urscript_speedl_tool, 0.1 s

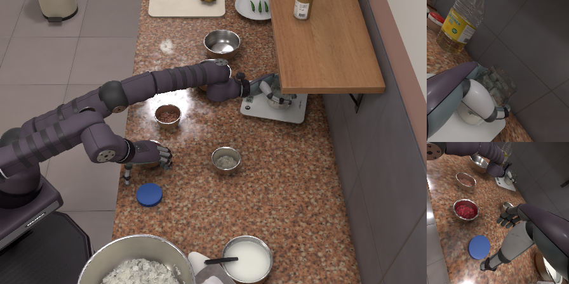R -191 1176 846, 0 100 0, 78 0 62, 98, tips 15 -15 140, 21 99 140, 4 98 141, -13 99 136, -27 102 121. L 269 1227 1196, 86 16 -49, -50 3 -86, 35, tips 18 -13 139, 20 -69 138, 4 -56 142, -13 -66 136, -28 -81 121. Camera 1302, 0 78 63, 100 -1 0

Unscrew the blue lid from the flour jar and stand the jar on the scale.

speedl(in_tool([0.000, 0.000, 0.000, 0.00, 0.00, 0.00]), a=5) # right
rq_move(34) # right
set_thumb([0.000, 0.000, 0.000]) # right
set_index([0.000, 0.000, 0.000]) # right
set_middle([0.000, 0.000, 0.000]) # right
set_ring([0.000, 0.000, 0.000]) # right
set_little([0.000, 0.000, 0.000]) # right
speedl(in_tool([0.000, 0.000, 0.000, 0.00, 0.00, 0.00]), a=5) # left
rq_move(169) # left
set_thumb([0.003, 0.024, 0.003]) # left
set_index([0.000, -0.028, 0.003]) # left
set_middle([0.002, -0.026, 0.004]) # left
set_ring([0.000, -0.027, 0.002]) # left
set_little([0.000, -0.021, -0.003]) # left
